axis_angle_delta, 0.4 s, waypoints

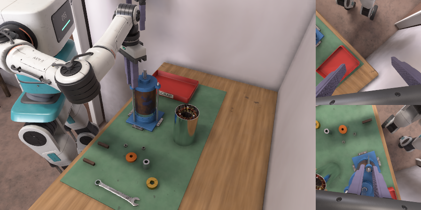R 403 -136 226, 0 0 -100, -61 79 0, 22. L 392 274 302, 0 0 -100, -50 87 0, 128. Base. Camera 484 -860 737, 2 76 -65, 100 -1 2

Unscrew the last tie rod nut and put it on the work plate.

right position: 0.0 0.0 0.0; rotation: 0.00 0.00 -1.00 17.2
left position: 0.0 0.0 0.0
base: 0.0 0.0 0.0
